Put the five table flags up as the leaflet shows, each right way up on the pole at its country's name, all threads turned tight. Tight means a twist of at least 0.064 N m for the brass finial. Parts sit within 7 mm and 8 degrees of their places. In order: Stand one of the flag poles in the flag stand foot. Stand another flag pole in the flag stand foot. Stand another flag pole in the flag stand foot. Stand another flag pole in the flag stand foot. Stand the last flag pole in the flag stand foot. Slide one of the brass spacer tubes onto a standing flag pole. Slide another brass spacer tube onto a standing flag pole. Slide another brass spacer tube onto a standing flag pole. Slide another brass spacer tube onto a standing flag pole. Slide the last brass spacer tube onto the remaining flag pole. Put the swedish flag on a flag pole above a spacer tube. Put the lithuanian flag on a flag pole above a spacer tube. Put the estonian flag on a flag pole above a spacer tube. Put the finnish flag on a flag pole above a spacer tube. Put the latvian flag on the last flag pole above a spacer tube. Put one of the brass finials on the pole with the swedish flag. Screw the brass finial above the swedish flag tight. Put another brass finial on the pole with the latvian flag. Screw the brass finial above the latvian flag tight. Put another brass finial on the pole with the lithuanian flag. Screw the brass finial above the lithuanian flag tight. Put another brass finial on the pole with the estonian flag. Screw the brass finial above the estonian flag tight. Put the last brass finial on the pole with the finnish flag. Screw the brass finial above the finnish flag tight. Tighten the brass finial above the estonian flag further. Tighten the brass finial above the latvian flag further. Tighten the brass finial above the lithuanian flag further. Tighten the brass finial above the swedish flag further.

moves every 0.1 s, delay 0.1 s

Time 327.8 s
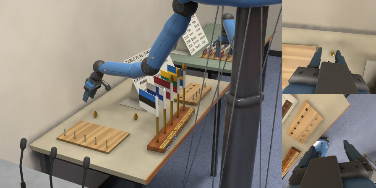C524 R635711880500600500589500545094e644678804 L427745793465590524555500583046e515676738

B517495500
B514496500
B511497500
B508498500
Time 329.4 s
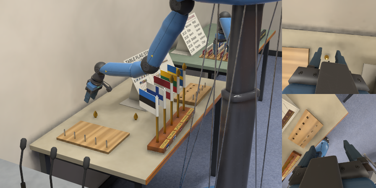C524 R632711890500600500589500545094e642678814 L429753800465590524555500583046e516678746

L512519493
L507510496
L503504498
hold
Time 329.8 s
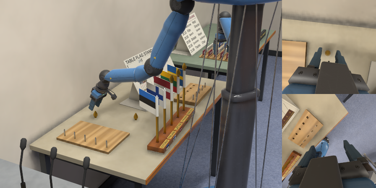C524 R633711890500600500589500545094e642678814 L435761797465590524555500584046e519680744

hold
L500509500
L500519500
L501522499
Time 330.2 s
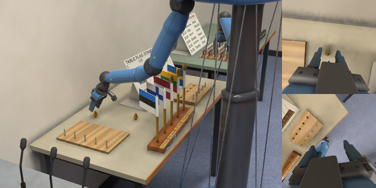C524 R633711890500600500589500545094e642678814 L435764797464590524555500584046e519680745

L501520499
L500517500
L500512500
L501506500
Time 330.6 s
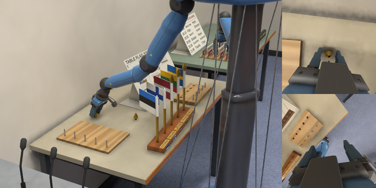C524 R632711890500600500589500545094e642678814 L434773797464590524555500584046e514677748

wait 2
L500500499500500500460
L500500499500500500460
L500500500500500500460
hold
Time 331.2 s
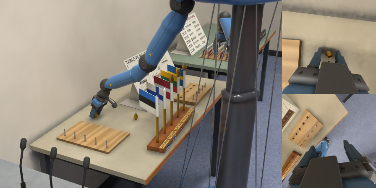C524 R633711890500600500589500545094e642678814 L435774797464590524555500584046e512676749

hold
L500499500500500500465
hold
hold
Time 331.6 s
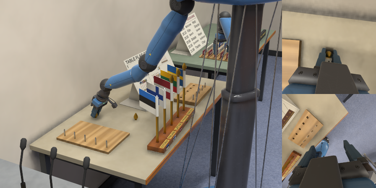C524 R632711890500600500589500545094e642678814 L435774797464590524555500584024e512676749

hold
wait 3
L500489500
L500478500
L498468499500499500500
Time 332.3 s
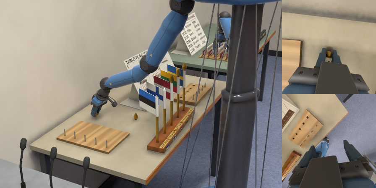C524 R632711890500600500589500545094e642678814 L435771797464590524555500584023e514677748

L496462498500498500500
L491457496499493499500
L485454494499489499500
L481452493499486499500
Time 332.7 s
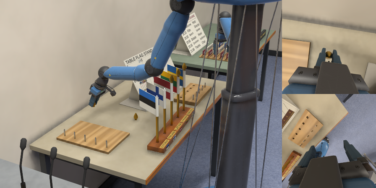C524 R633711890500600500589500545094e642678814 L432753796464591520548500588023e520680744

L481453492499484499500
L482453492499483500500
L483454491499482500500
L485455490500482500500
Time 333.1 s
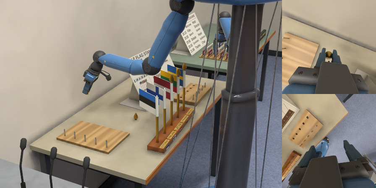C524 R632711890500600500589500545094e642678814 L424732792460591510526501597023e517679745

L486456490500482500500
L486456490499482500500
L487456489499483500500
L488456489499483501500
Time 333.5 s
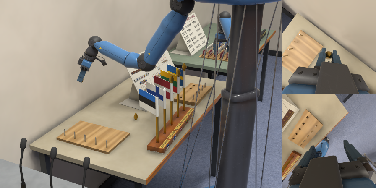C524 R633711890500600500589500545094e642678814 L418713787459591498498501600023e510675749

L489457489500483501500
L491463491500485500500
L493472493500488500500
L497485496
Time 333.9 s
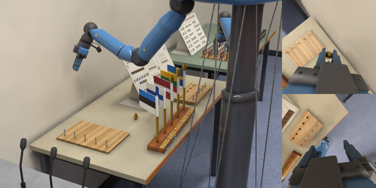C524 R632711890500600500589500545094e642678814 L413695783460591489475501597023e503670752

L499495499
hold
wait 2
B498498501
B494494504
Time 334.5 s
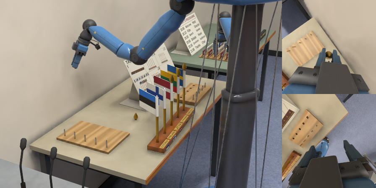C524 R632711890500600500589500545094e642678814 L413693783460591487472501596023e501668753

B491488507
B487483509
B484479511
B480476513
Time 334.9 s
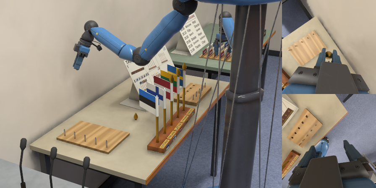C524 R634711889500600500588500547094e646678814 L417694778461591487470501595023e506668750

B478472515
B475468518
B473465520
B471462521
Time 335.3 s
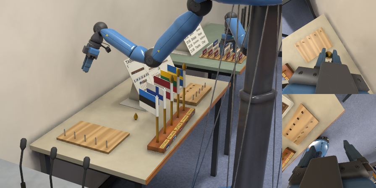C524 R643711887500600500586500551094e657678812 L431693766461591485466501594023e521668742

B469460522
B467458523
B467457524
B466456524
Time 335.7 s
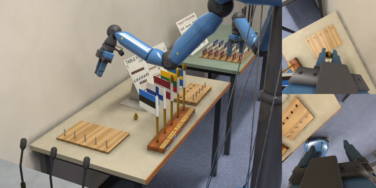C524 R654711885500600500583500556094e674678811 L451693750462591482459501591023e543668732

L500500500 B466456524
B466456524
B467457524
B467457524
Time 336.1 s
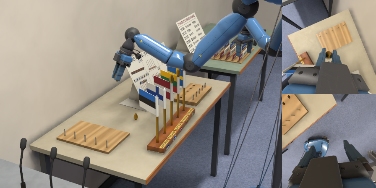C524 R667711884500600500578500562094e692678812 L474693734464591480453501588023e567668723

B468459523
B470462521
B472465519
B475467518
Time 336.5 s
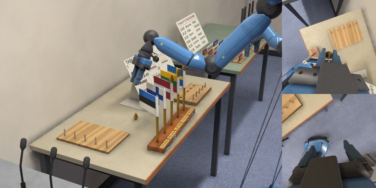C524 R678711883500600500574500567094e709678814 L495693721465591477447501585023e590668716

B477470517
B480474515
B483479512
B486483509
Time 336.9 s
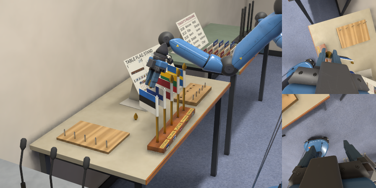C524 R688711884500600500570500572094e721678816 L515693711466591475442501582023e608668712

B490487507
B493492505
B497497502
hold
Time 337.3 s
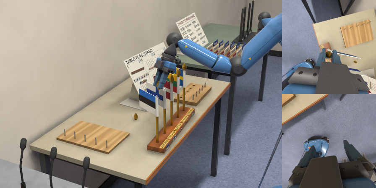C524 R692711884500600500568500573094e727678817 L523693708467591475440501580023e616668711

hold
hold
hold
hold
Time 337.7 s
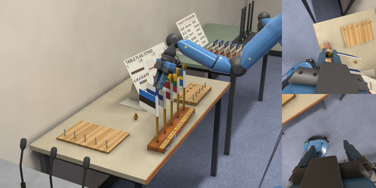C524 R691711884500600500568500573094e727678817 L522693707467591475440501580023e616668711

L500504502
L498510504499501500500
L497512504499502500500
L497510503
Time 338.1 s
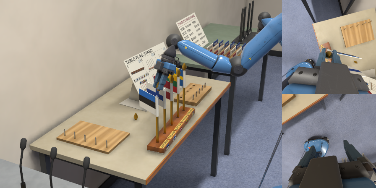C524 R692711884500600500568500573094e727678817 L522695708467591474441501581023e616668711

L498505502500501500500
hold
hold
hold
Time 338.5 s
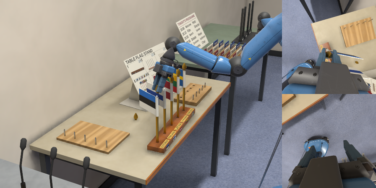C524 R692711884500600500568500573094e727678817 L521698709467591474442502582023e616668711

L500500500
L498501500
L496503501499500500500
L497505501498500500500
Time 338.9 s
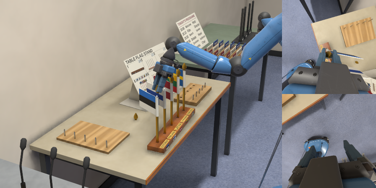C524 R692711884500600500568500573094e727678817 L521698709467591474442502582023e616668711

L499507501
L500508500
L501509499
L501507499
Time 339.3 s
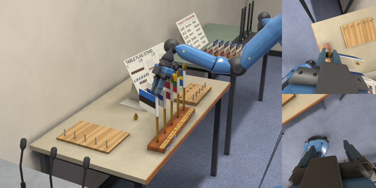C524 R692711884500600500568500573094e727678817 L520701710467590473442503582023e616668712

hold
hold
hold
L499502500
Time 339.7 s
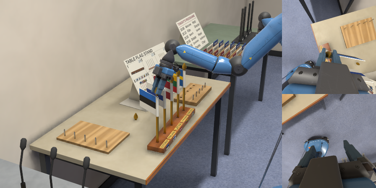C524 R692711884500600500568500573094e727678817 L521702710466590473442503582023e616668712

L498499500
L498495499
L499493499
L500494500
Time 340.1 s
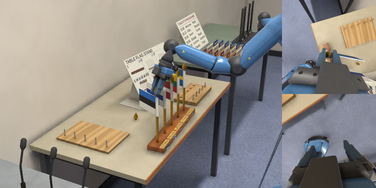C524 R692711884500600500568500573094e727678817 L520701710467590473442503582023e616668712

hold
hold
hold
hold
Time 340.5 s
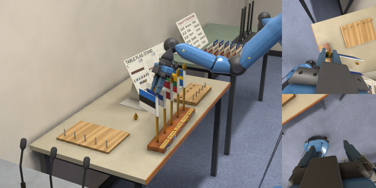C524 R692711884500600500568500573094e727678817 L520699710467590473442503582023e615667712

hold
L500500500
L500500499
hold
hold
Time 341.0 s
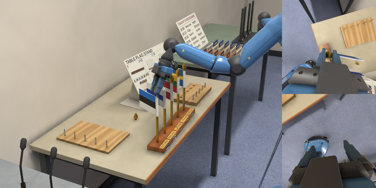C524 R692711884500600500568500573094e727678817 L520700709467590473442503582023e615667712

hold
L501500501
L502501501
L502502500
L501504500
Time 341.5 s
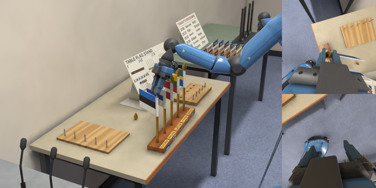C524 R692711884500600500568500573094e727678817 L520700710467590473442503582023e616667712

L501507500
L501508500
L501506500
hold
